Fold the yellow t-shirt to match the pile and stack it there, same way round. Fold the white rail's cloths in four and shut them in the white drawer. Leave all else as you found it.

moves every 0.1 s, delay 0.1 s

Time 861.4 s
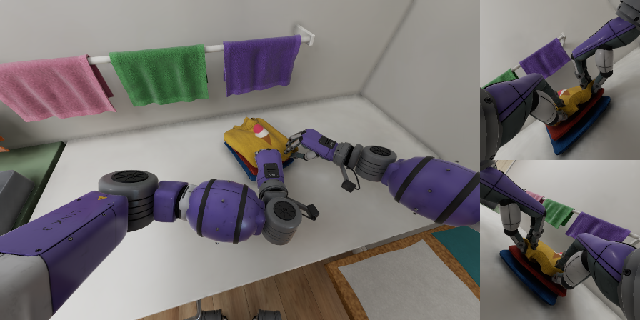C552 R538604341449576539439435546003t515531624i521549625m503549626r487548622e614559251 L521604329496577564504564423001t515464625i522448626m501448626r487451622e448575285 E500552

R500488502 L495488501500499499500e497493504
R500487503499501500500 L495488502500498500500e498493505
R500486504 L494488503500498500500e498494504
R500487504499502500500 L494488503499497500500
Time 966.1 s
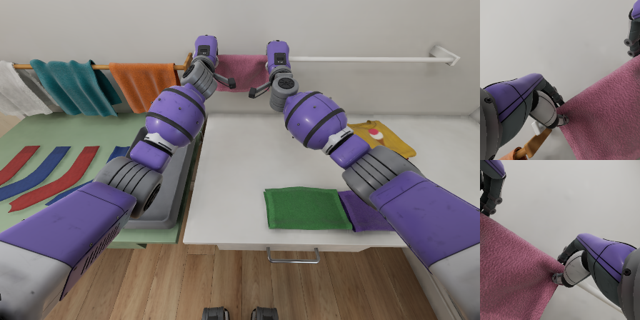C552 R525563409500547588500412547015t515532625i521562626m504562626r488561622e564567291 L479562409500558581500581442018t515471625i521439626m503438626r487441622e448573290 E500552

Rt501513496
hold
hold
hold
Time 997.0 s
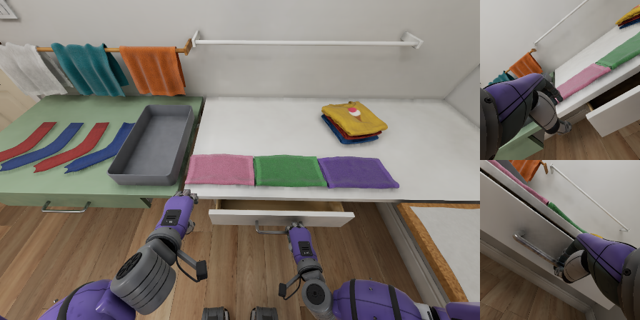C552 R543662292500587550500450587000t516545622i521554626m504549623r487552621e601586230 L467619295500594534500534406047t516485625i521422625m504423625r487422622e408590208 E500552

R500498483
R500498483
R500498483
R500498483
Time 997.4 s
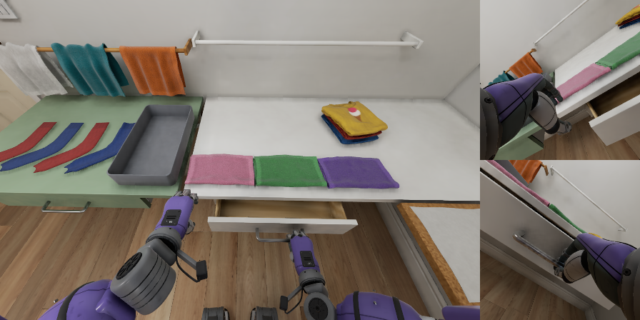C552 R543662286500587550500450587000t516545622i521554626m504549623r487552621e601586227 L467619295500594534500534406047t516485625i521422625m504423625r487422622e408590208 E500552

R499498483
R499498483
R500498483
R500498483
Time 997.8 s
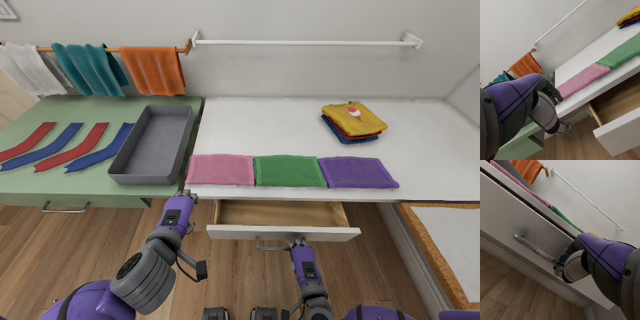C552 R543662278500587550500450587000t516545622i521554626m504549623r487552621e601585224 L467619295500594534500534406047t516485625i521422625m504423625r487422622e408590208 E500552

R499498484
R499498484
R500498484
R500498485
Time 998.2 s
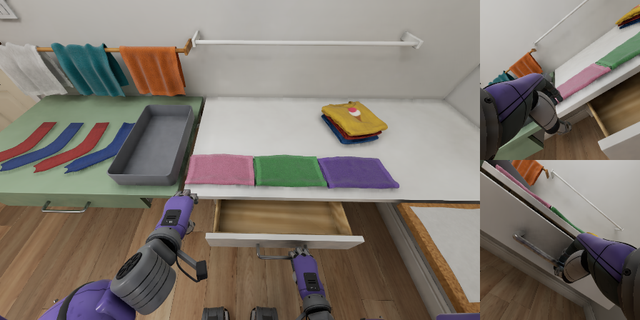C552 R542662272500587550500450587000t516545622i521554626m504549623r487552621e601585221 L467619295500594534500534406047t516485625i521422625m504423625r487422622e408590208 E500552

R500498486
R500498487
R500498487
R500498487
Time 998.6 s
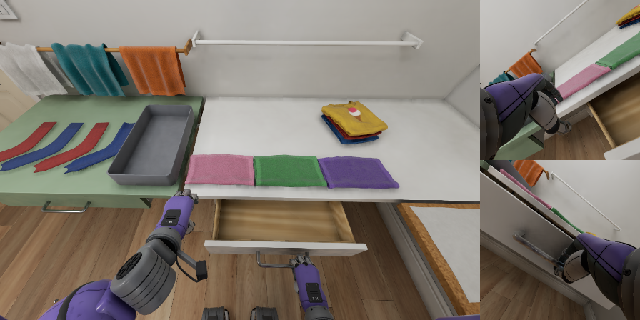C552 R542662267500587550500450587000t516545622i521554626m504549623r487552621e601585219 L467619295500594534500534406047t516485625i521422625m504423625r487422622e408590208 E500552

R500498488
R500498489
R500498490
R500498491
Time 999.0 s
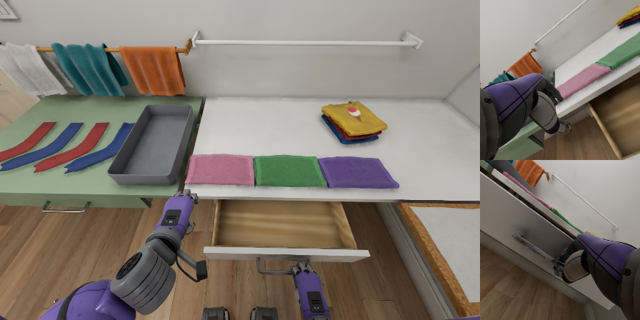C552 R542662263500587550501450587000t516545622i521554626m504549623r487552621e601585217 L467619295500594534500534406047t516485625i521422625m504423625r487422622e408590208 E500552

R500498493
hold
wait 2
R500498498
R500498495
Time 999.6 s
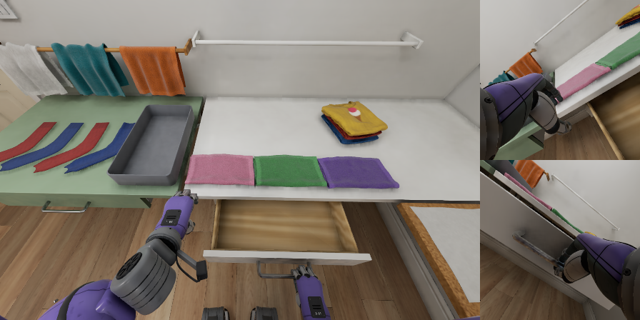C552 R542662262500587550501450587000t516545622i521554626m504549623r487552621e601585216 L467619295500594534500534406047t516485625i521422625m504423625r487422622e408590208 E500552

R500498493
R500498492
R500498493
R500498493
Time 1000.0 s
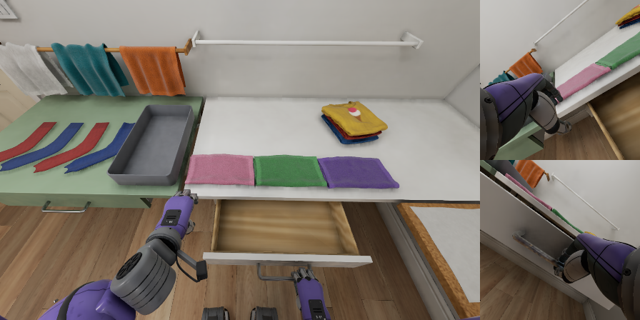C552 R542662259500587550501450587000t516545622i521554626m504549623r487552621e601585215 L467619295500594534500534406047t516485625i521422625m504423625r487422622e408590208 E500552

R500498493
R500498493
R500498493
R500498493
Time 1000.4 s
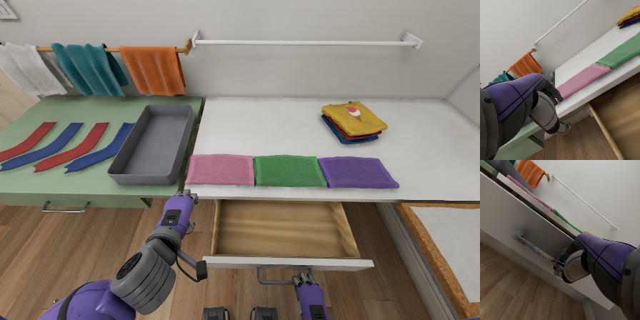C552 R542662257500587550501450587000t516545622i521554626m504549623r487552621e601585214 L467619295500594534500534406047t516485625i521422625m504423625r487422622e408590208 E500552

R500498492
R500498492
R500498493
R500498493
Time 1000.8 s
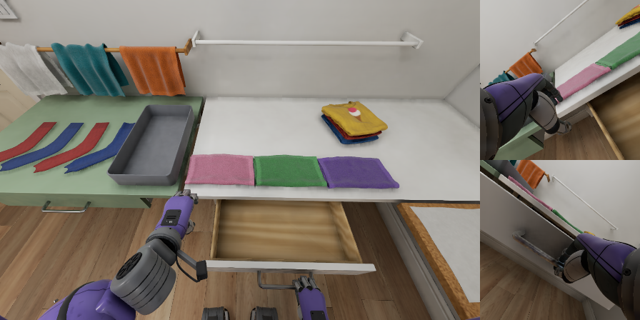C552 R542662254500587550501450587000t516545622i521554626m504549623r487552621e601585213 L467619295500594534500534406047t516485625i521422625m504423625r487422622e408590208 E500552

R500498493
R500499493
R500499493
R500498492
